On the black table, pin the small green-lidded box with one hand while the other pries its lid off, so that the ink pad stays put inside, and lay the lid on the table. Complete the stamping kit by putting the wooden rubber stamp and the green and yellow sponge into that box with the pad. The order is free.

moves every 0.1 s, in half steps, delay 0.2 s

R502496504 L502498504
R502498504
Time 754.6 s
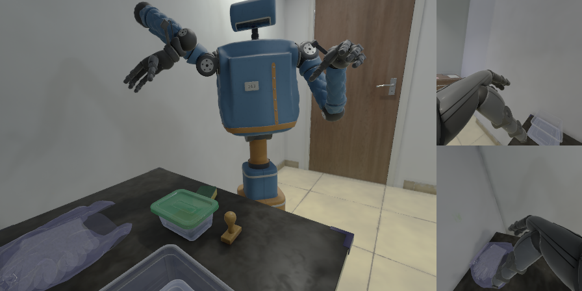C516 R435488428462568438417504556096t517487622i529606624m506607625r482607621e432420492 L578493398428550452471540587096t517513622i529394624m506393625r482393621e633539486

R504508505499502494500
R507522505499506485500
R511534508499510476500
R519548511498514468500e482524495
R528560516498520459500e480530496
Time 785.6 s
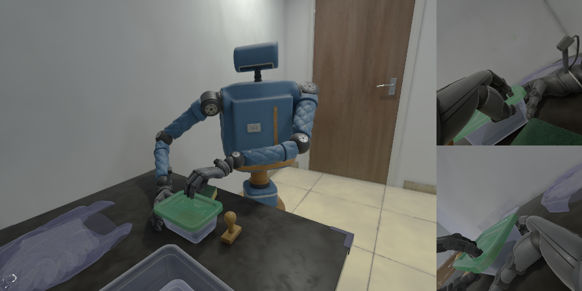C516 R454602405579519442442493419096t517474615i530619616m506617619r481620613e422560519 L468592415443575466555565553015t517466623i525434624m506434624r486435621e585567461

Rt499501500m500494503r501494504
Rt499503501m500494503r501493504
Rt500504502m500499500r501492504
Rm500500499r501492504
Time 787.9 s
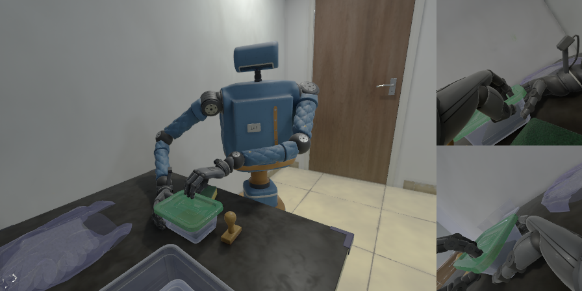C516 R455602405579518442442493419096t517493623i530617615m506612622r482610619e422560519 L468592415443575466555565552015t517466623i525434624m506434624r486435621e585567461

Ri500490504r500497501
Ri500491504r500497501
Ri500491504
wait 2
R503502501503500501500 L503494505
R503502501501500502500 L503490505
R501502502501502502500 L502486508
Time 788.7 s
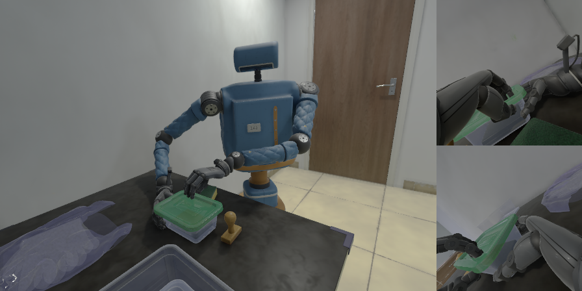C516 R455602405579519442442493419096t517494624i530617616m506611622r482609619e421560519 L468592415444575466555565553015t517466623i525434624m506434624r486435621e585567461

R502502504499502503500 L502484508
R504502503500500504500 L502486508
L503488507
R501502502500500504500 L503488507
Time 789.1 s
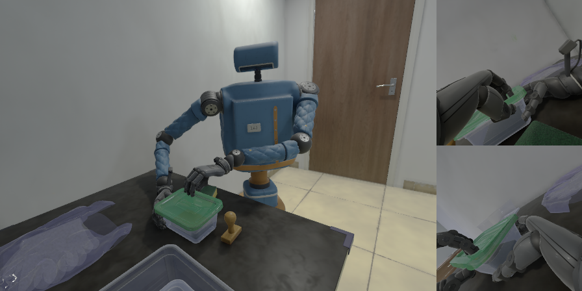C516 R455602405579520442442491419096t518494624i530617616m506611622r482608620e422561519 L469589416444575466555565553014t517464622i525433624m506434624r486435621e586566460

Rt499524502i500491503m500490501r500497501 L503488507t504477491i499515496r500504499
Ri500491503r499502500 L502490508
Rt498524502i501492503m500490502
Ri501493503m500491502
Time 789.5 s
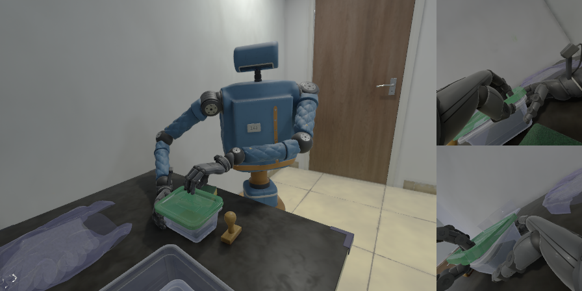C516 R455602405579521442443490419096t519493624i530616616m506610622r482607620e422561519 L469588416444575467555565553013t517463622i525432624m506434624r486435621e586565459

Rt497529503i500488506m500486504r500495502
Ri500488506r500494502 L500494504
Ri500488505 L498484501
Rt497530503i501489504r500496501 L496472497499500503500
Ri501489504 L498458496492500506500
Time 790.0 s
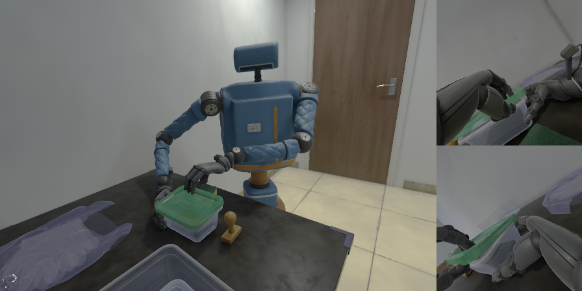C516 R455602405579521442443490419096t518493624i530615618m506609624r482605622e422561519 L469587416444576467555564553013t517463622i525432624m506434624r486436621e586565459

Ri501489504r500498500 L504450498489500510500e507488488
Ri501490504r499500500 L506452499489502510500i499516495m500509497r500503499e511480481
Ri501492503r499500500 L504458500490502507500t502484493i499517495r500503499e509486487
Rt503525502i501493503m500486501r499497501 L504474503e502494495
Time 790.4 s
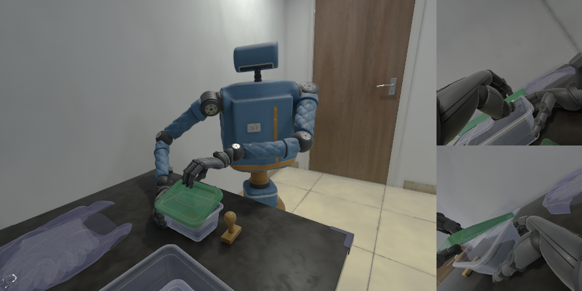C516 R455602405579521442443490419096t515497625i530612619m506608625r482603622e422561519 L468578414440570462551570549005t518457621i525434624m506437623r486438620e588562457

Rt504517500i500491503m500494500r500498500 Le499498498
Rt504508499r500499500
Rt502508496i499489505m500494499r500499500 L500498504500500500500
Rt503526489i498478503m500474497r500499500
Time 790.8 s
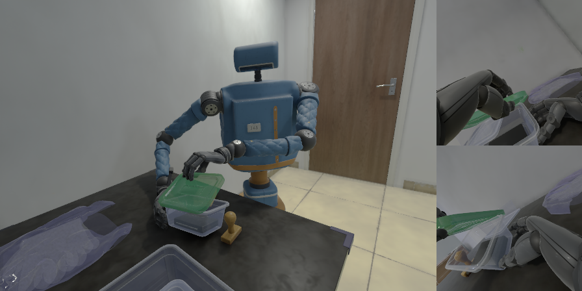C516 R455602405578521442443489419059t516523627i529601623m506594626r483602622e422561519 L469574414438568460550573547001t518456620i525437624m506440623r486439620e588562456

Rt502526489i498470498m500473496r500498500
Rt502518492i498477496m500481497 L503498501
Rt501510496i499485495m500488498r500498500 Lt501484493i499514495m500505498r500502500
R501496502500500500500t500505499i500493498r500497500 L502496504
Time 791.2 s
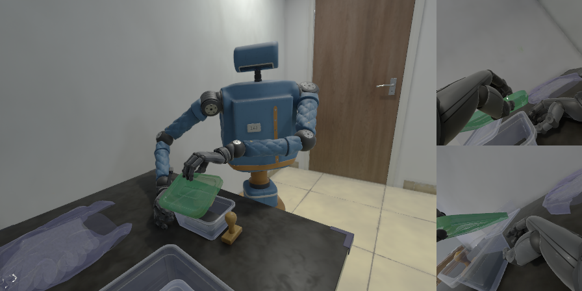C516 R455602405578521442442489419008t519547617i526573625m506569623r483601622e422561519 L468574414438568460550573547001t518456620i525437624m506440623r486440620e588562456

Rt500504500i500495499m500495500 L502496504
Rt500503500i500496500m500496500r500497500
Rt500504499i500495499m500496500r500497500 Lt502485494r500503499
Rt500505499i500495499m500496500r500497500
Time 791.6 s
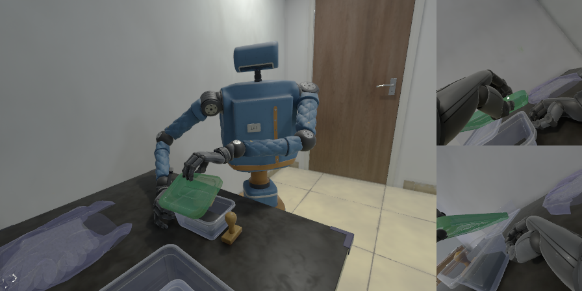C516 R454602405578521442443489419000t519553615i525564622m506560622r483599621e422561519 L468574414438568460550573547001t517456620i525437624m506440623r486440620e588562456

Rt500501501i500497500
Rt499494504i500501501m500500501
Rt499489505i500504501m500502501r500499500
Rt498487505i500505501m500502501r500500499
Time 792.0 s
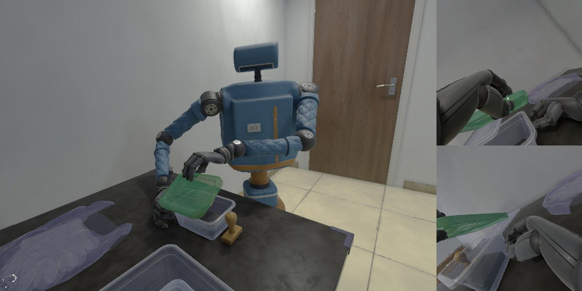C516 R454602405578521442442489419000t519553617i525564623m506557623r483597621e422561519 L468574414438568460550573547001t518456621i525437624m506440623r486440620e588562456

Rt499493503i500503501m500501501r500499500
Rt501507498i500495499m500497500r500497500
Rt503520492i499488497m500494498r500495501
Rt503520490i499488496m500494497
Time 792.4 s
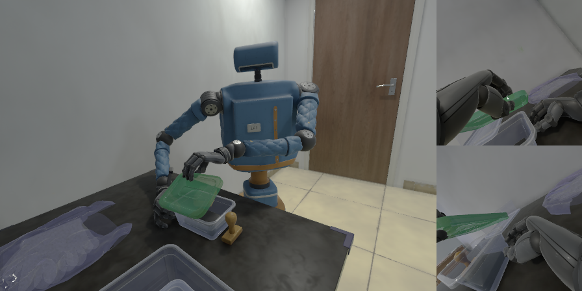C516 R455602405578521442443489419002t518544621i525567624m506558624r483597621e422561519 L468574414438568460550573547001t518456621i525437624m506440623r486440620e588562456

Rt501512494m500495498r500496500
R504498503t500503498i500497499m500498499r500498500
Rt500495503i500501501m500500501r500499500
Rt499488504i500506501m500502501
Ri500505501m500502501
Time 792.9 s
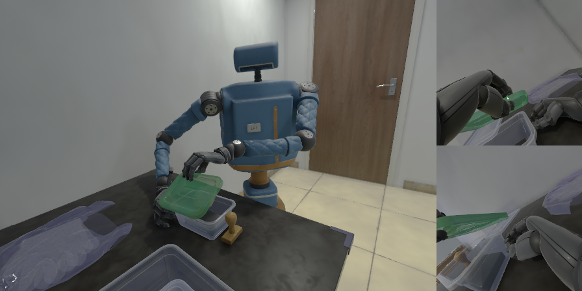C516 R455602405578521442442489419000t518553618i525563623m506556623r483593621e422561519 L468574414438568460550573547001t518456621i525437624m506440623r486440620e588562456

Rt499495502i500501501m500501501
Rt501510497i499493499m500497499r500498500 Lt501485494i499515495m500505499
Rt503521490i499487496m500493497r500497500
Rt503520490i499488496r500496500
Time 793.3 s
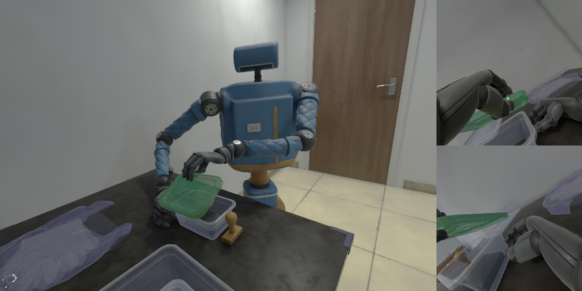C516 R455602405578521442442489419002t517543622i525566624m506557624r483593621e422561519 L468574414438568460550573547001t517456621i525437624m506440623r486440620e588562456

Rt502513493i499492497
Rt500504498i500497499m500498499
Rt499497501i500502500m500500501r500498500
Rt499489503i501506501m500502501r500499500
Ri500505502
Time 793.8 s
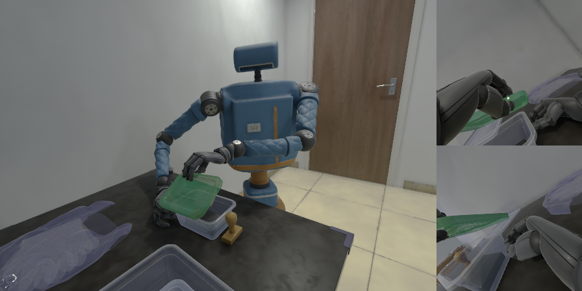C516 R455602405578521442443489419000t518551619i525562623m506555623r483591621e422561519 L468574414438568460550573547001t517457621i525437624m506440624r486440620e588562456

Ri500503501
Rt500505498i500496499m500499499r500498500
Rt502517494i499490497m500495498r500497500
Rt503522490i499487496m500494497r500496500
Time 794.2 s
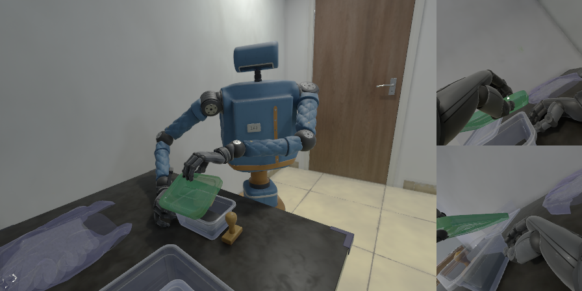C516 R455602405578521442443489419001t517543621i525566624m506556624r483591621e422561519 L468574414438568460550573547001t517457621i525437624m506440624r486440620e588562456

Rt502516493i499491497m500495498r500496500
Rt500505498i500497499m500498499
Rt499496501i500502501m500499500r500498500 Lt500486494i499515494m500505498
Rt499489504i501506502m500502501r500499500
Rt499490503
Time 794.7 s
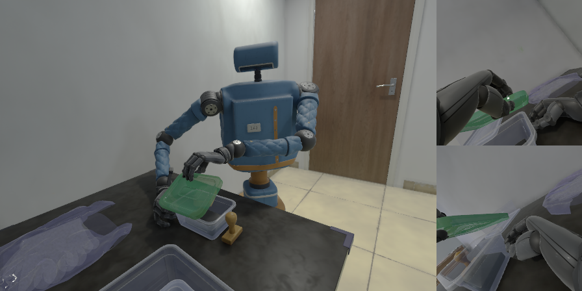C516 R455602405578521442443489419000t518552619i525561623m506555623r484589621e422561519 L468574414438568460550573547001t517457621i525437624m506440624r486440620e588562456

hold
Ri500501500
Rt501507498i500496499m500498499r500498500
Rt502518493i499490497m500495498r500497500
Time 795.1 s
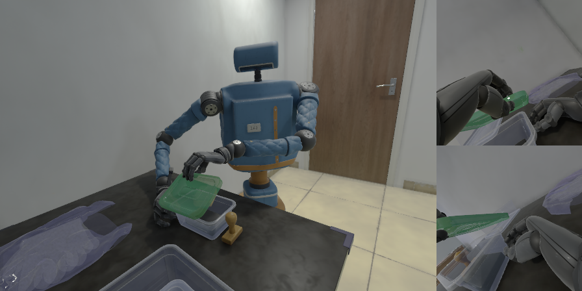C516 R455602405578521442443489419003t517543622i525567625m506557624r484589621e422561519 L468574414438568460550573547001t517457621i525438624m506440624r486440620e588562456

Rt503523490i499486496m500493497r500495500
Rt502516493i499491497m500495498
Rt501505498i500497499m500497499r500497500
Rt500497501i500501500m500499500
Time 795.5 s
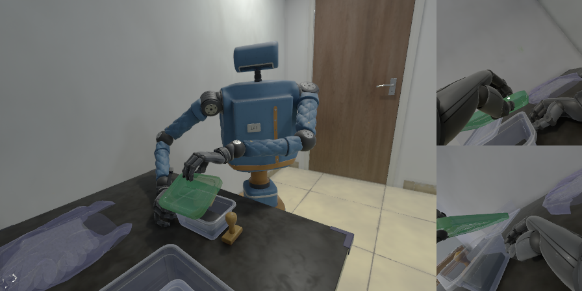C516 R455602405578521442443489419000t518553619i525561623m506555624r484587621e422561519 L468574414438568460550573547001t517457621i525438624m506440624r486440620e588562456

Rt499491503i500504501m500501500r500499500 Lt501487495i499514495
Rt498485505i501509503m500507502r500501501 L509488496t500490496i499512495m500504498r500502500e506486488
Rt498468506i502522504m500520504r499506500 L521476488t500493498i500511496m500503499e520470473
R493494508t499452503i503532501m500539502r499511500 L540468476t500494498i500510496m500502499e536466465
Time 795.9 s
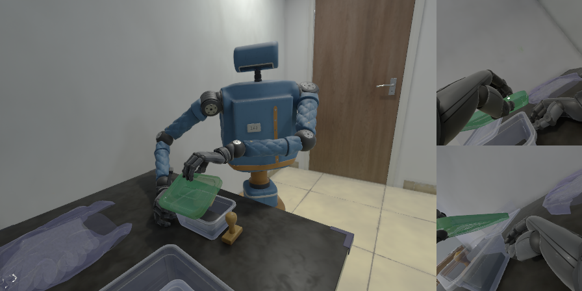C516 R455602405578521442443489419000t517545622i525566625m506557624r484587621e422561519 L469574414438568460550573547002t517457621i525438624m506440624r486440620e589561455

R481488516500500500500t501458500i503529498m500539499 L556466468500498500500t500494498i500509497e549472468
R476480518t501471497m500526497r499510499 L570474462t500494498i500508497e563482474
R476474520r499508500 L584486457500496500500t500494498m500501499e573490480
R478456519498500501500r500505500 L592496456500496500500e576500488
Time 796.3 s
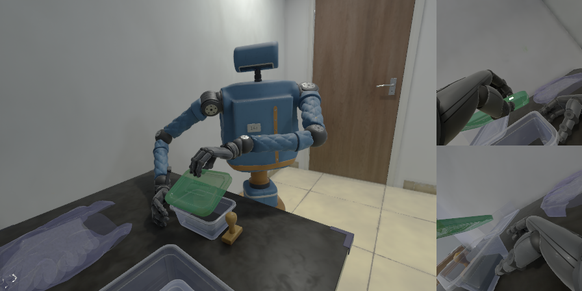C516 R451601407578521442443489419088t517496624i529601625m506600626r483599621e420557521 L480568407439568460549573547003t516459622i525438624m506441623r486440621e600555448

R481436516 L593498457500496500500m500502499
R490428516494490501500 L593500457500496500500i500508498
R500430518489480501500 L592498456498496501500
R511444517487472502500 L593498453500494500500
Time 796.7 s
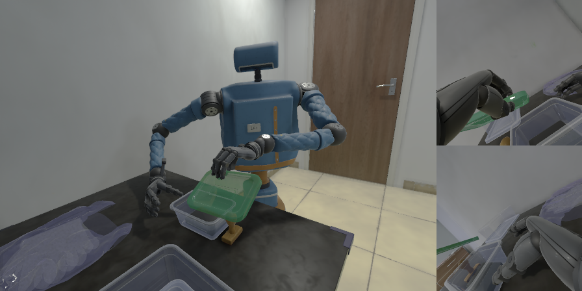C516 R447589411580521443445487418095t517491623i529601625m506603625r482604621e416546524 L500568397440568458548573549003t516459622i525438624m506440623r486440621e617555447

R517458516487468504500 L594500455500494500500
R519468515484466503500 L590502456500496500500t501494498e563486505
R519474515484466503500e492482461 L585504459500496500500e556486506
R520474515486466503500e495488462 L570514466500496500500e540496509
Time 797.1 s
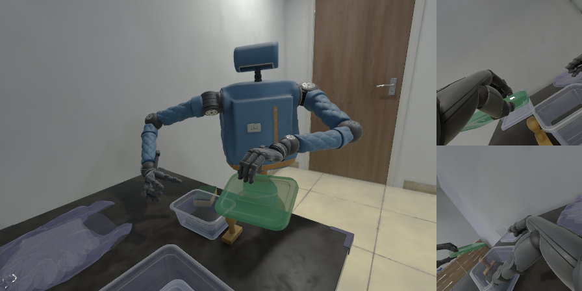C516 R449580414589518458462478410095t517491623i529601625m506603625r482603621e412536519 L518568387441568455546573551003t516459622i525438624m506440623r486440621e629555448

R520474515487468504500 L551528477502498499500e524510513
R520476515485468505500e497478453 L530542488504498498500e506520513
R520478515485468505500e499482452 L515550495
R520478515485468510500e501488462 L506552499503500496500
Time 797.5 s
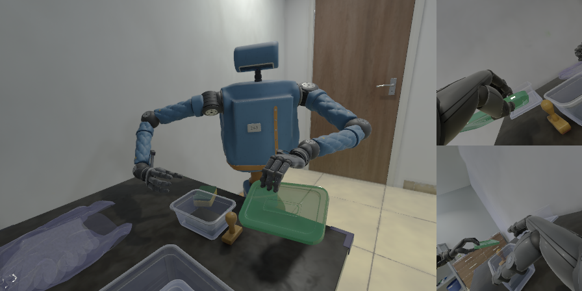C516 R454575418597518483490466406095t517491623i529601625m506603625r482603621e410531508 L532575380443569455545572553003t517459622i525438624m506441623r486441621e639555451

R521480516484470512500e502504477 L503552501503500496500
R521482516483472515500 L501548502505500497500
R522490518484472517500 L499546503507500497500
R521492516483474519500 L500540500508500494500
